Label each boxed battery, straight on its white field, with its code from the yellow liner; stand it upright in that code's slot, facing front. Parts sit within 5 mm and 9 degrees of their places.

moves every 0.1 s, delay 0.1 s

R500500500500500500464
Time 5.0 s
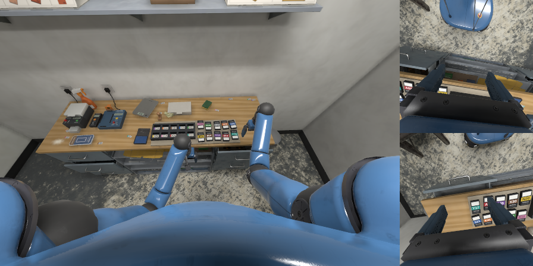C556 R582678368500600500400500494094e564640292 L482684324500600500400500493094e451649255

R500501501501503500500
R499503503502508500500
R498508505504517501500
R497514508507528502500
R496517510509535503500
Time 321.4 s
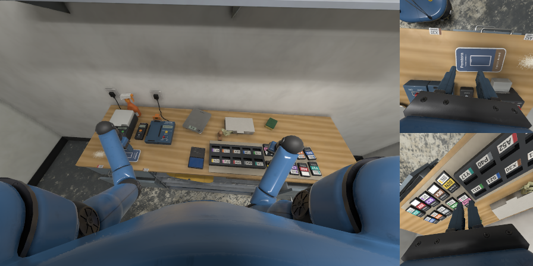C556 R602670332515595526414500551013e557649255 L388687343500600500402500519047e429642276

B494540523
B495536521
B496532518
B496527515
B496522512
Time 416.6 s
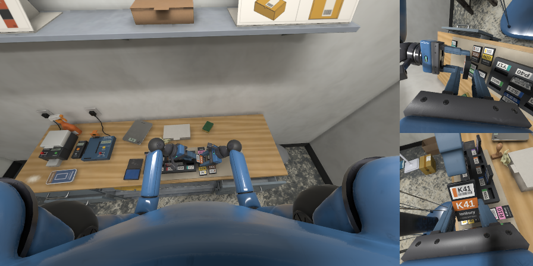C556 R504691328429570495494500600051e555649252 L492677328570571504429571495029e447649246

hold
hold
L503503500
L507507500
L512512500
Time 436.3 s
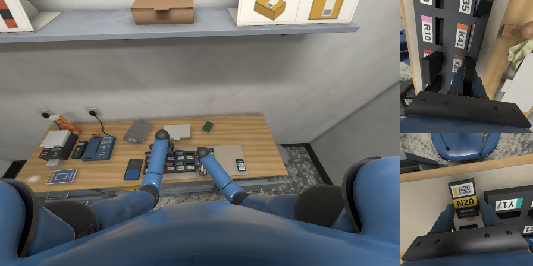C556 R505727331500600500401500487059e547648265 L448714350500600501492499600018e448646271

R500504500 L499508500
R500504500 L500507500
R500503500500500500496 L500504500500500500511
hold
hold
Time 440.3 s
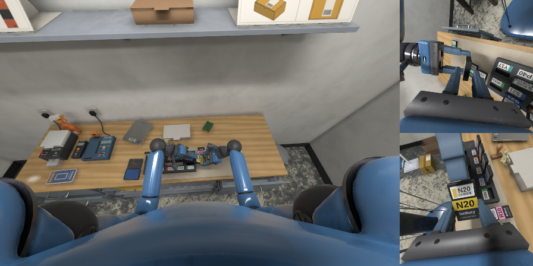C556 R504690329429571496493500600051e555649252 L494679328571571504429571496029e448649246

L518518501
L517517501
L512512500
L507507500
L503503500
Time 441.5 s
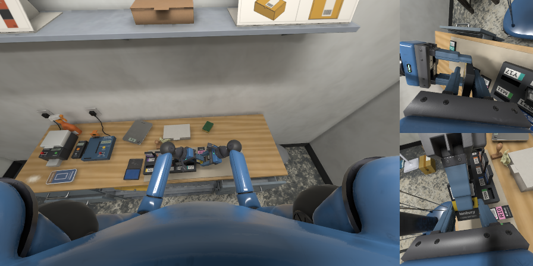C556 R504691328429571495493500600051e555649252 L503688328570571504429571496029e448649247

L500500500
L500500500500500500496
hold
L500500500500500500496
hold
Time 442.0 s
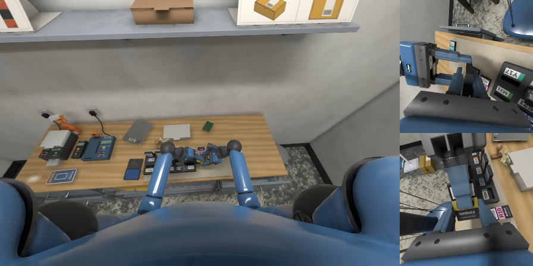C556 R504690329429571496493500600051e555649252 L503688328570571504429571496018e448649247

L501499500500500500496
hold
hold
hold
R499500499500500500511
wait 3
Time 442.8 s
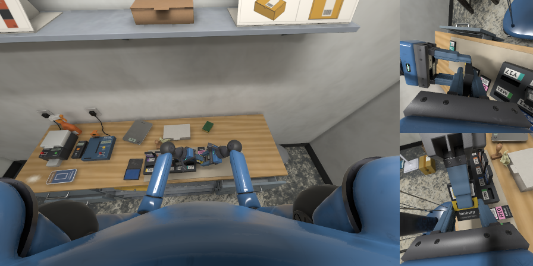C556 R504690328429570496494500600052e555649252 L503688328570571504429570496018e448649247

R500501500 L500500500
hold
R503497500
R507492500
R517487501501499499496 L497497499
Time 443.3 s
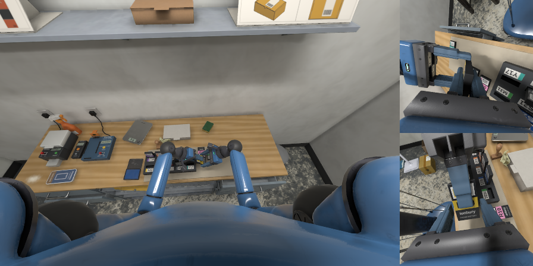C556 R504690328429571496494500600062e555649251 L503688329570571504429571496018e448649247

R529484502504496497500 L492492499
R537493504509490493500 L479492499505505504500
R541511505516482489500 L462496500512513510500
R542523506519476486500 L450501501515519514500
R543527506519474485500 L444503501516523516500
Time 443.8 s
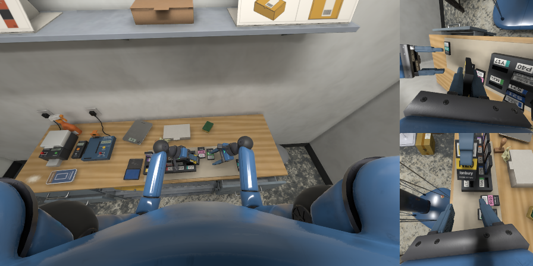C556 R520687330437578496478487597058e555649253 L493685328566575505425565508018e447649246

R543528507517473485500 L442503501516525516500
R543528506516472484500 L442502501515526516500
R544527506515471484500 L442502501513527517500
R544527506513470484500 L442502501512528517500
R544527506511469484500 L441502501510529517500
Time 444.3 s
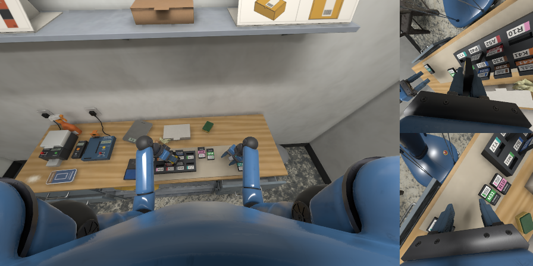C556 R546704334465594498424473560058e556649256 L459687328540592502429530564018e447649249

R544527506509469484500 L441502501508529517500
R543525507507469484500 L441501502507530517500
R542524507505470484500 L441501501505530517500
R535520505503475487500 L445504501503528516500
R524514503502482491500 L451510501501526515500
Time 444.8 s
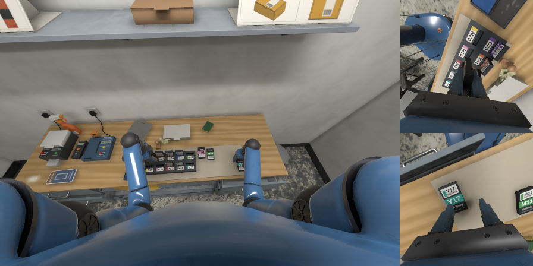C556 R569717338493600499400493506058e557649260 L427688329512599501469503595018e445649254

R514508502501490494500 L464519500500519513500
R505503500500496497500 L482528500500509510500
L495534500500503508500
R500500499 L501534500500501507500
L501528500500501505500
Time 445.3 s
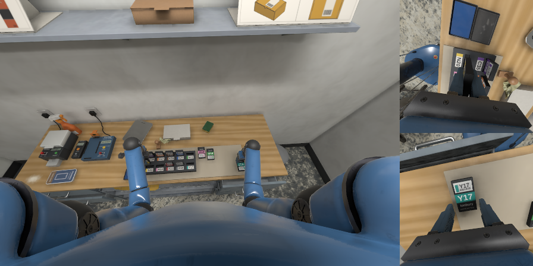C556 R574720339500600500400500492058e557649262 L414700329494600499491500600018e445649254

L501519500500500503500
L500510500
L500503500500500501500
L500500500
hold
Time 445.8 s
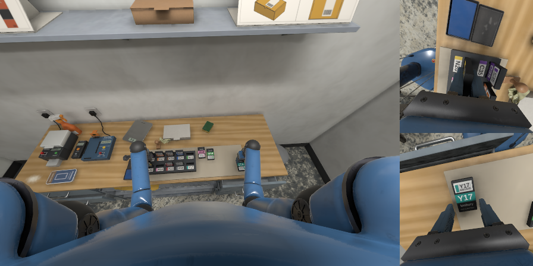C556 R574720339500600500400500492058e557649261 L415709329488599499492500600018e445649253

hold
R500502500 L500502500
R500506500 L499505500
R500510500 L499506500
R500512501 L500505500
R500510500 L502503500
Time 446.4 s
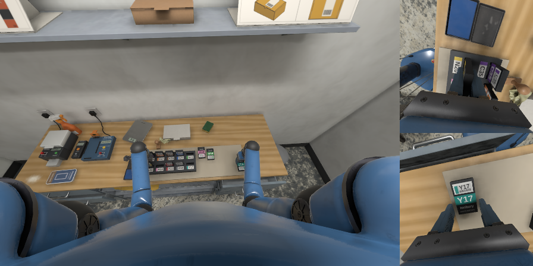C556 R574723339500600500400500492058e557649262 L414711329488599499492500600018e445649253

R501507500 L503501500
R501505500 L503501500501500499500
R500503500 L503501500501500497500
L500502500500500495500
L498503499500500493500
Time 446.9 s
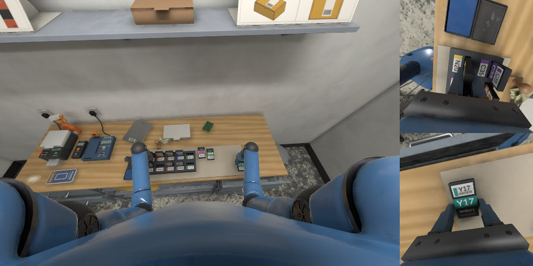C556 R574727339500600500400500492058e557649263 L416712329491600500492500600018e445649253

L497502499501500493500
L498501500501500495500
L499501500500500497500
L500500500
hold
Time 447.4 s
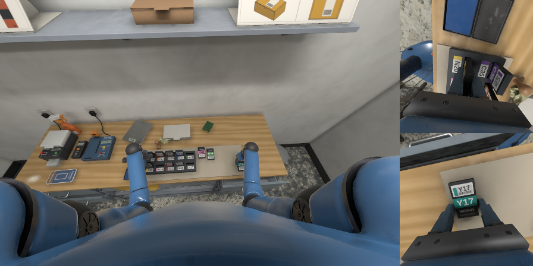C556 R575727339500600500400500492058e557649263 L415714329500600500492500600018e444649254

hold
R500501500 L499501499
R500502500 L498504499
R500503500 L498507500
R500504500 L499508500
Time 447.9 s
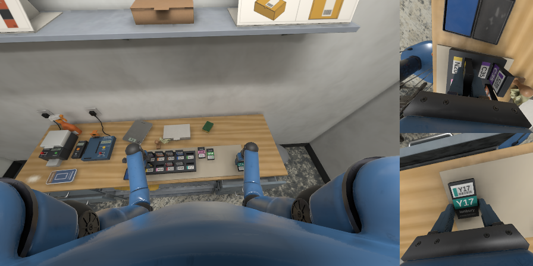C556 R575728339500600500400500492058e557649263 L414715329500600500492500600018e444649255

R500504500 L500506500
R500503500500500500496 L500504500500500500511
L500502500
hold
hold
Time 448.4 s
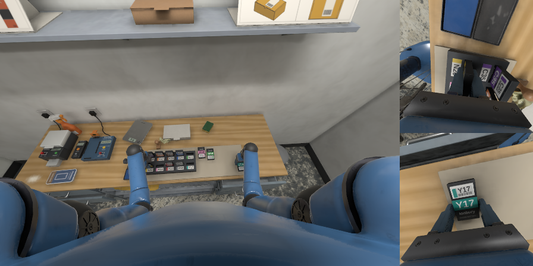C556 R575729339500600500400500492058e558649264 L414718329500600500492500600025e444649255

R500500499501500500496
hold
R500500499500500500496
R500500500
L500499500
R500495500 L500493500
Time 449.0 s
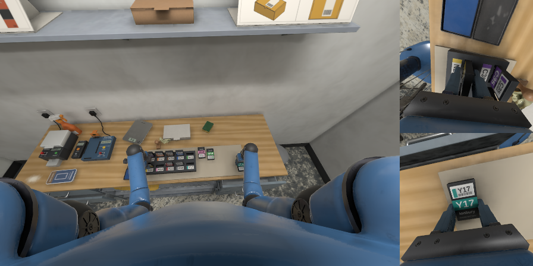C556 R575729339500600500400500492051e557649263 L414718329500600500492500600029e444649255

R500489500 L500485500
R499480500 L500473500
R496471500500502501500 L501462499500499500500
R486469498499509505500 L509458499500495498500
R474472495498517509500 L520461499500489494500
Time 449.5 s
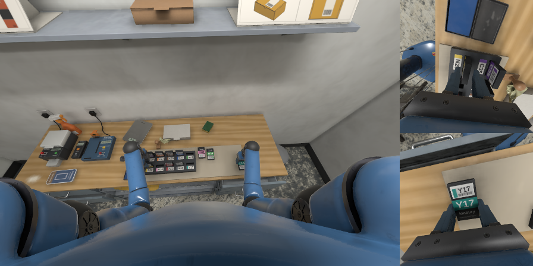C556 R574721339500600501400500494051e557649261 L414706329500600501491499600029e444649254

R464477494497524512500 L535471499498480489500
R456482494495528514500 L548482499497473486500
R453485494493529515500 L553488498496471485500
R453485494492528515500 L554488498494470484500
R454484494491528515500 L554487499492470483500
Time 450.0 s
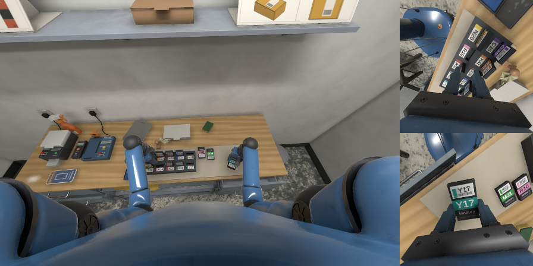C556 R554709335478597498410480538051e556649257 L434692328519598501454508589029e446649252

R453484494489528515500 L554487499491471483500
R453483494487528515500 L554486498489471483500
R453483494486527515500 L554486498487472482500
R453483494484526514500 L554486499486473482500
R454483494483525514500 L554486499484474483500
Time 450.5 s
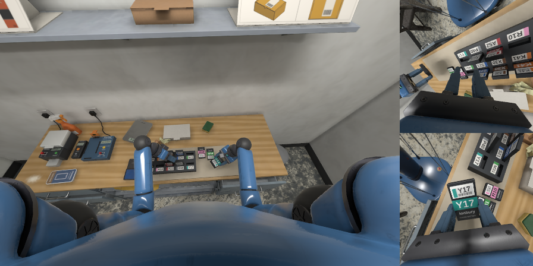C556 R530700332454589497444474579051e555649254 L461685328544590503424536554029e447649249

R456484494482524514500 L551487499483475484500
R460485495483521513500 L547488499484478484500
R470489496487515510500 L535490499488484488500
R481493497491509507500 L522493499491490492500
R491497499 L511497500
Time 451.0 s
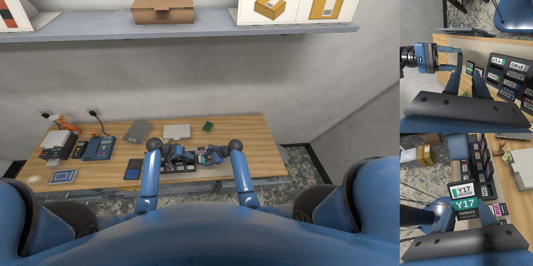C556 R506691329432573496489496599051e555649252 L489678328568573505427568502029e447649246

R497499501499502501500 L504500501499498498500
hold
hold
L502502500
L506506500
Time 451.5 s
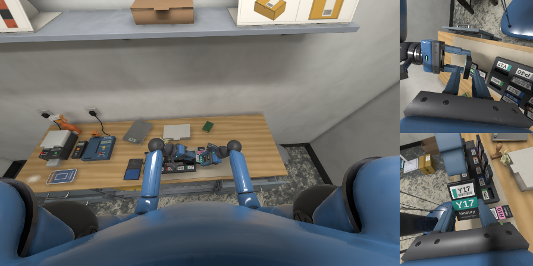C556 R504691329429571496494500600051e555649252 L492677328571571505430571495029e448649246

L512512500
L516516500500501500500
L517517501
L516517501
L512513500
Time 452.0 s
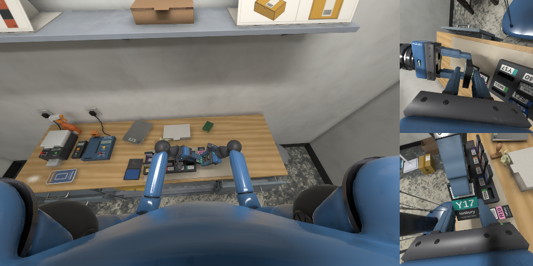C556 R504691329429571496494500600051e555649252 L499684328571571504430571496029e448649247

L508508500
hold
hold
L500500500500500500496
L500500500
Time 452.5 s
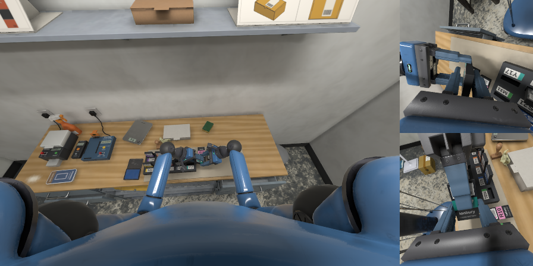C556 R504691329429571496494500600051e555649252 L502688328571571504430571496029e448649247

hold
hold
L500500500500500500496
hold
L500499500500500500496
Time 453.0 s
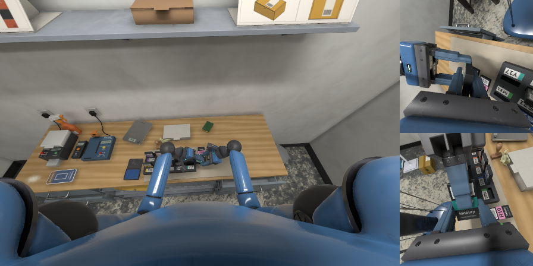C556 R504691329429571496494500600051e555649252 L502688328571571504430571496021e448649247

hold
L500499500500500500496
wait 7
R500500499500500500511
hold
hold
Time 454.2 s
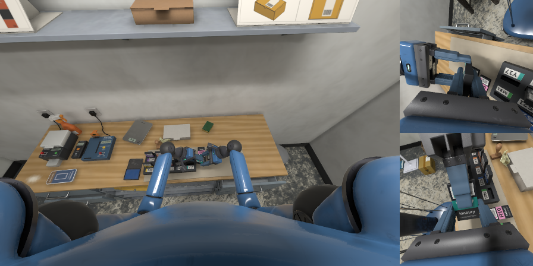C556 R504691329429570496494500600051e555649251 L502688328571571504429571496018e448649247

R500500500 L500499500
R503497500
R508492501
R514488504502497498496 L497498500
R520484509506494496500 L493494500501501501500
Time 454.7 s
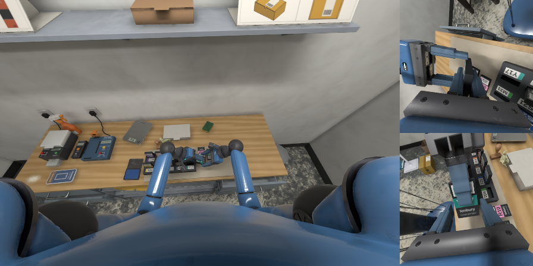C556 R506689329430571496493500600062e555649251 L502688329571571504429571496018e448649247

R518492516511488493500 L490493500505506505500
R508509524516481489500 L489496502511513510500
R500519530519477486500 L489499504515519513500
R498522532519475486500 L490501505516522514500
R498522531517473486500 L490502504515523515500
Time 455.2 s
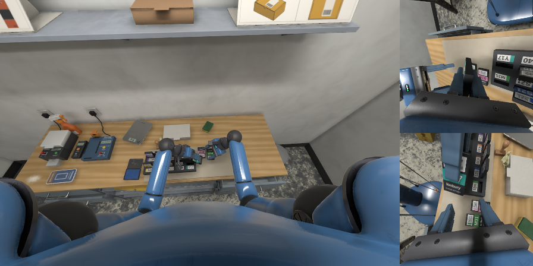C556 R511690339443582496465480592058e554649262 L497686329561579504422560519018e448649249

R498522530515472485500 L490502504514524515500
R499521530514472485500 L490501504513525515500
R499520530513471485500 L490502503511526515500
R499520530511470485500 L490502504510527515500
R499520531509470486500 L489502504508527515500
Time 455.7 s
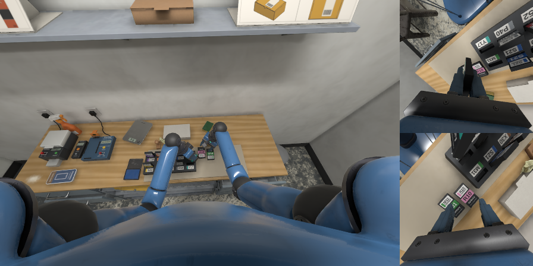C556 R510702356469595498418475552058e548645280 L492687332538593502431527567018e450649255

R499520531507470486500 L489503504507527515500
R499519529505471486500 L490504504505528515500
R499515523504475488500 L490507504503528516500
R500510516502483492500 L490510504502527516500
R500505508501491495500 L493518502501521514500
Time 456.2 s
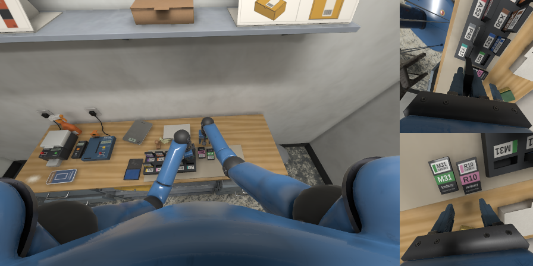C556 R510713372496600500400496498058e538635299 L486689334510600500471503596018e453648260

R500501503 L497527501500511510500
L499531500500504507500
R501500499500500500500 L500531499500501505500
R500500499 L501526499500500504500
L501517500500500503500
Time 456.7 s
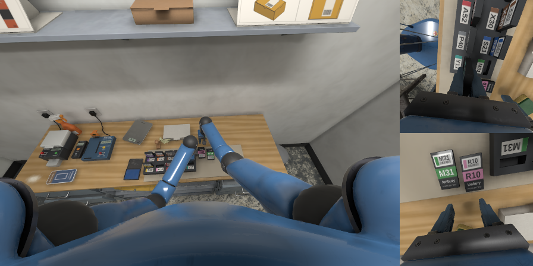C556 R510714375500600500401500489058e536632303 L484704335491600499492500600018e455647263

L500508501
L500503500
hold
hold
hold
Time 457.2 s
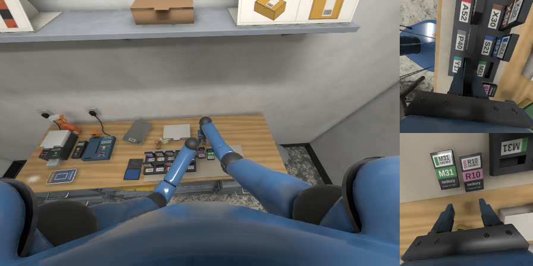C556 R510714374500600500401500489058e536632303 L484709335488599499492500600018e456647263

L500502500
L501504499
L502505499
L501505499
L502504500
L503502500
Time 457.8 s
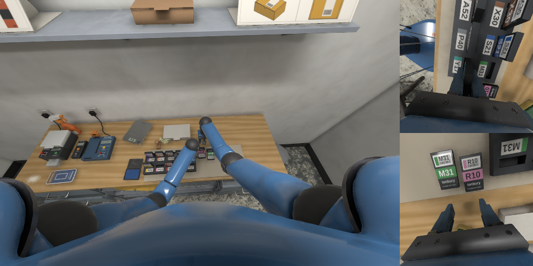C556 R510714374500600500401500489058e536632303 L484711334488599499492500600018e456647263

L504500500500500499500
L503501500500500498500
L500502500500500495500
L498503499501500492500
L498503499501500493500
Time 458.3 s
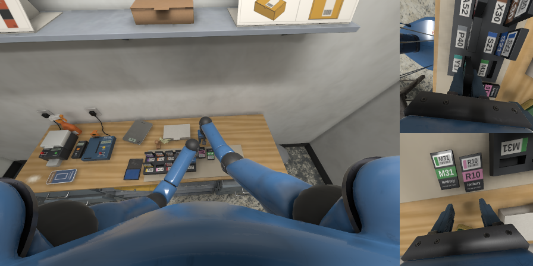C556 R510714374500600500401500489058e536632303 L485712334492600499492500600018e456647263

L498502500500500495500
hold
hold
hold
hold
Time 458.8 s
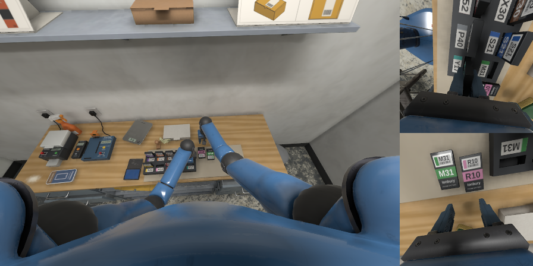C556 R509714374500600500401500489058e536632303 L485713334500600500492500600018e454648261

L499501499
L498504499
L498507499
L499508500
L499507500
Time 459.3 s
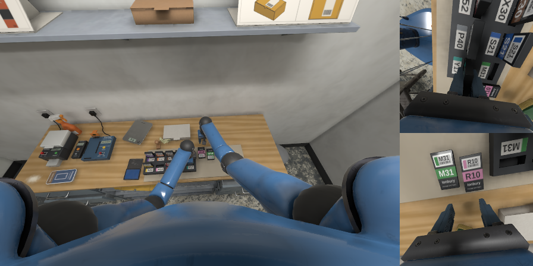C556 R510714374500600500401500489058e536632303 L484715334500600500492500600018e454648261

L500504500501500500511
L500502500
hold
hold
hold
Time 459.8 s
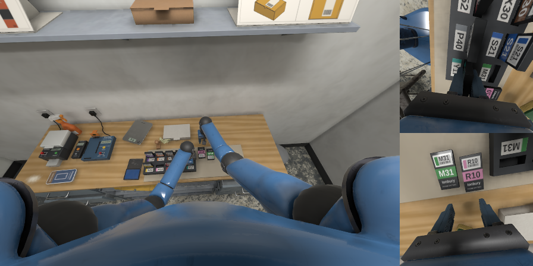C556 R510714374500600500401500489058e536632303 L484718334500600500492500600025e454648261

hold
L500499499
L500493499
L500486500
L500474500
L500463499499499500500
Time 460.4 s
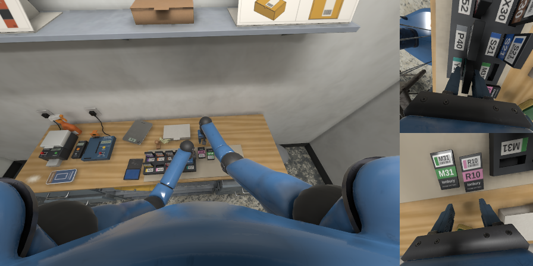C556 R510714374500600500401500489058e536632303 L484715334500600500492500600029e454648260

L501458499499497499500
L502458499500493496500
L503466497499483491500
L504476496498473487500
L505482495496469485500
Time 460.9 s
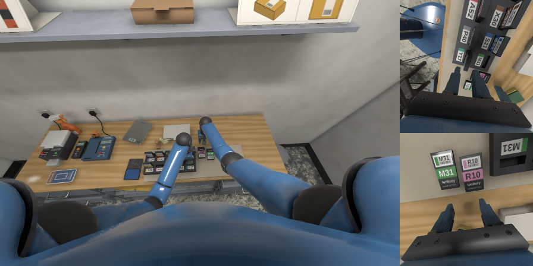C556 R509714374500600500401500489058e536632303 L485694334507600501478501598029e453648260

L505485495494469484500
L506488495493470484500
L506489496491471484500
L506489496489471483500
L506489495488472483500
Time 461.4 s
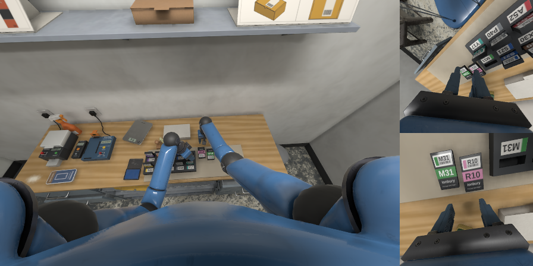C556 R510714374500600500401500489058e536632303 L488686331533594502435521573029e450649254

L505488495486473484500
L505489495484474484500
L505489496484476484500
L504489496484478485500
L503491497487484489500
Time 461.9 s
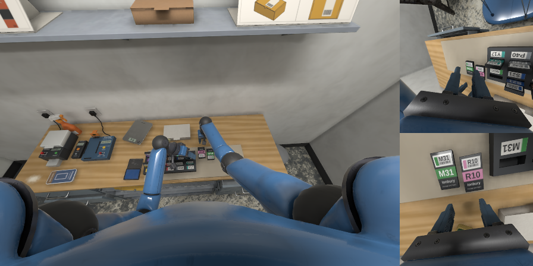C556 R510714374500600500401500489058e536632303 L491679329562578504422560518029e448649249

L502495498492491493500
L502498498496496496500
hold
hold
hold
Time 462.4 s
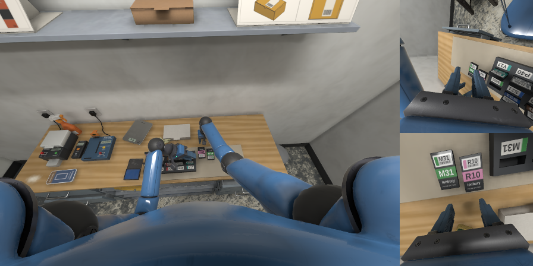C556 R510714374500600500401500489058e536632303 L492677328571571505430571496029e448649246

hold
R496502494 L498499502
R492505487 L496499504
R488509480 L497499503
R485510477
R490510484
